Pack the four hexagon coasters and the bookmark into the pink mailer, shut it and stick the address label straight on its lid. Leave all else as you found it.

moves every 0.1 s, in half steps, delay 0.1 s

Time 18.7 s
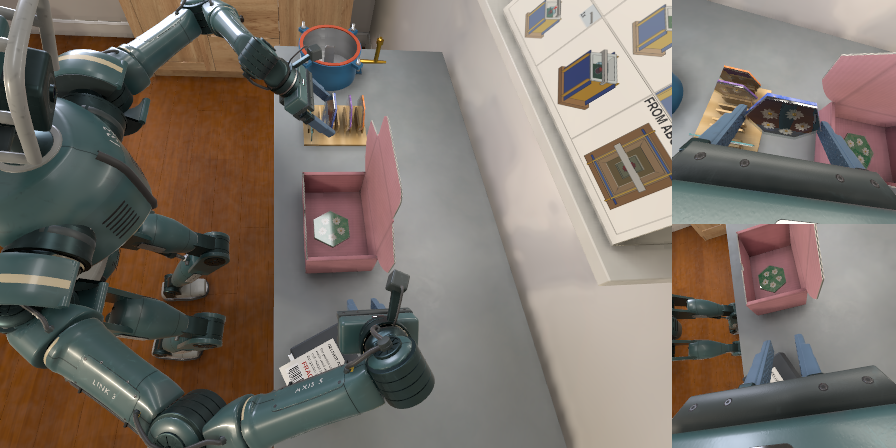C562 R525654291495582557600500509031e465646243 L511662402569572505508500400099e436641461

L501504389496500535500
L507508389496500535500e576474401
L509510390496500535500
L509512390496500535500
L510516392496500535500
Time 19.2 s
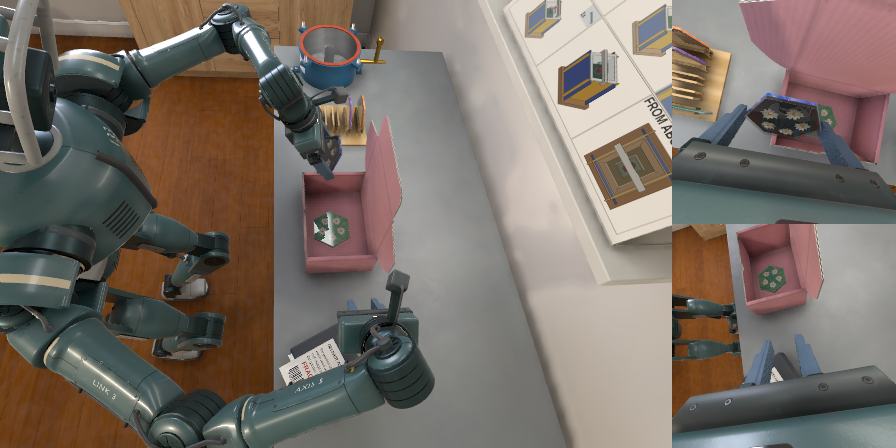C562 R525654291495582557600500509031e465646243 L511664372542591503508500400099e458634435

L514532399497500530500
L517544413498500526500
L510532446498500515500
L505512482
hold
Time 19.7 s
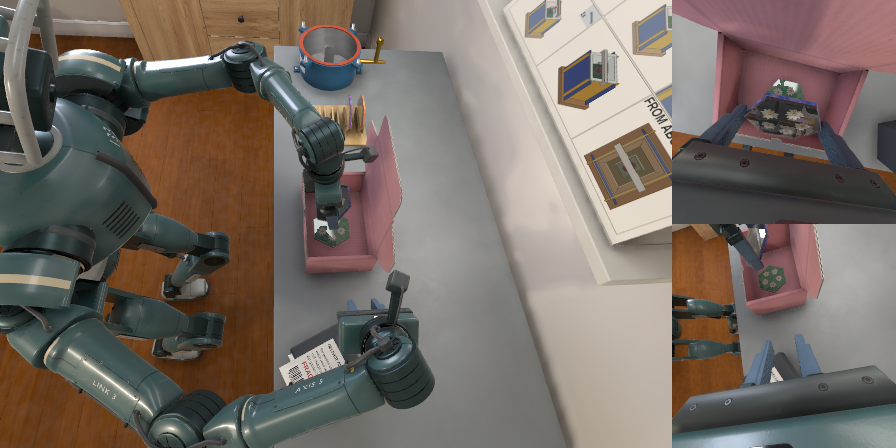C562 R525654291495582557600500509031e465646243 L514672348517599502508501400099e467636409

L501500502497500499500
hold
L501506502
L501536502
L503568501
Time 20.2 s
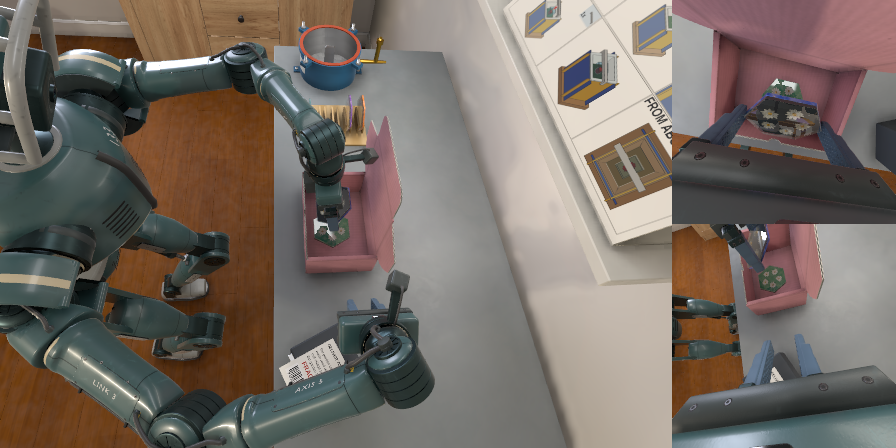C562 R525654291495582557600500509031e465646243 L514673348517598501508500400099e467638410

L503580501
L503572501
L503558501
L504542501
L509532501
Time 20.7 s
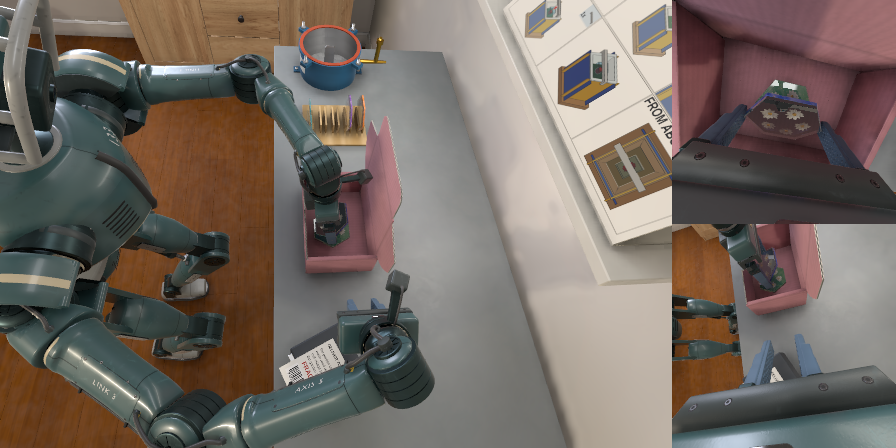C562 R525654291495582557600500509031e465646243 L515691349517599501508500400099e467646411

L511526501
L506528500
L502526499
L498516501
L498506501
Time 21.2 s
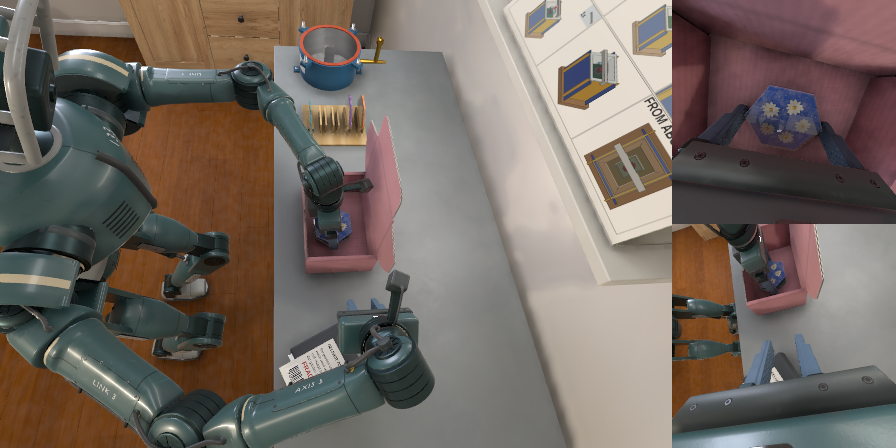C562 R525654291495582557600500509031e465646243 L517698349517599501508499400100e467649411

hold
hold
L500506500503500501511
hold
hold
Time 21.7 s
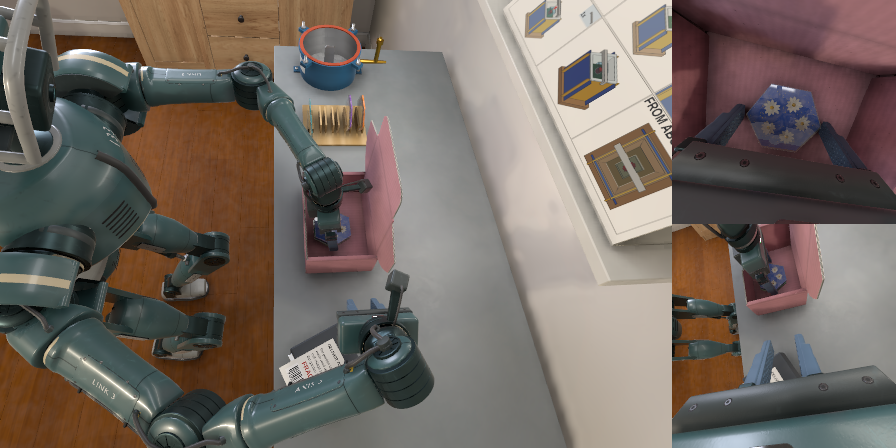C562 R525654291495582557600500509031e465646243 L517698349517599500508499400109e467649411

hold
L498474501
L494434500
L489404499
L487396500
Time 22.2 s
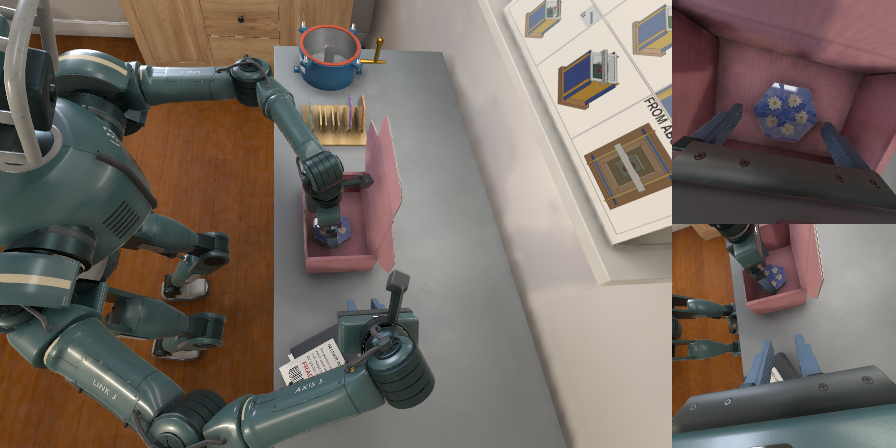C562 R525654291495582557600500509031e465646243 L516690349517599501508500400110e468646411

L487406519500500494500
L485424547502500485500
L485448574503500476500
L485476591503500470500
L486490601502500468500
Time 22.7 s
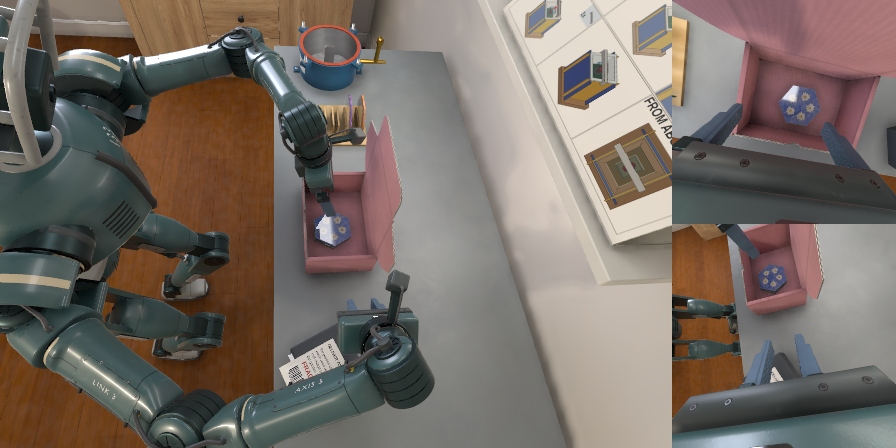C562 R525654291495582557600500509031e465646243 L512669363534594502508500400110e462636427

L484494603504500467500
L486496601504500467500
L488502600502500468500
L494508602503500470500
L503516602504500472500
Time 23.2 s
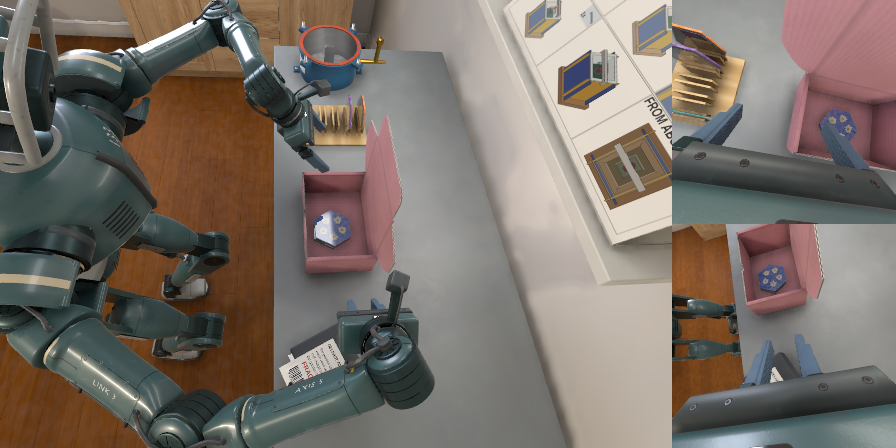C562 R525654291495582557600500509031e465646243 L509669388558581504508499400110e449639449

L508522600504500472500
L512528599502500474500
L514532598502500474500
L516534598502500474500
L516534598502500474500e412514534
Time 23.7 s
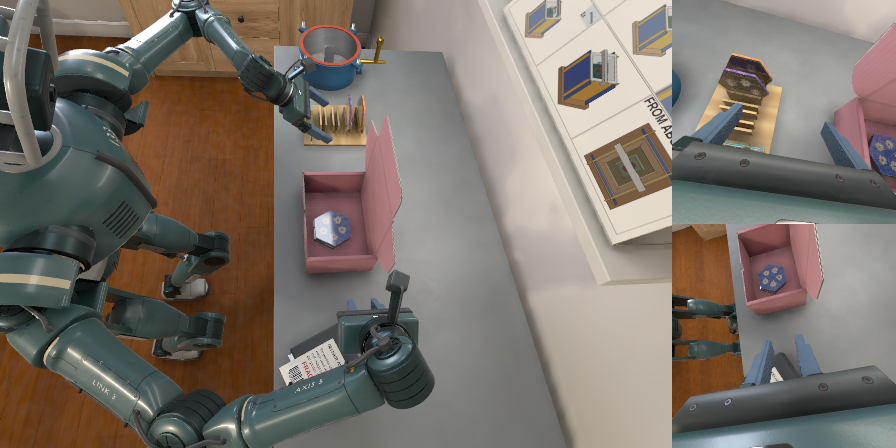C562 R525654291495582557600500509031e465646243 L512676414577563506507500400110e426648468

L515534596502500474500
L513526574502500480500
L504512534
L502502508501500497500
hold
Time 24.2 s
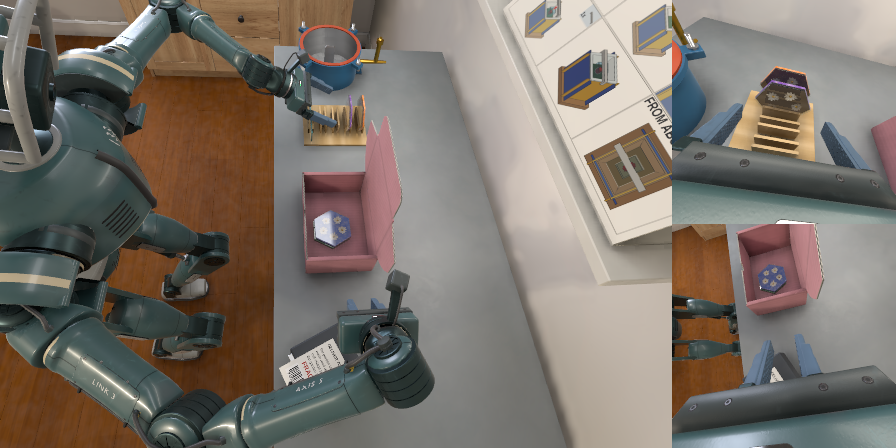C562 R525654291495582557600500509031e465646243 L515682432586550506507500400110e409651474

L500500500
L511506503
L533516504
L544526505
L541526504
